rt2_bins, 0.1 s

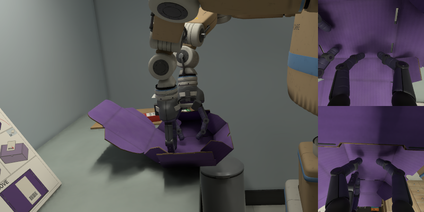R 393 -29 32, -4 26 -97, -98 -18 0, 33, tips 0 -30 146, 0 20 147. L 423 68 28, 1 -7 -100, -17 98 -7, 30, tips 0 24 146, 0 -23 146. Base. Camera 175 809 344, 34 -91 -24, -94 -32 -11

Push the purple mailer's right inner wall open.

0 128 128 129 127 128 128 214 128 131 128 128 126 128 126 127 128 128 128 128 194 128 128 128 128 128 128 128 128 128
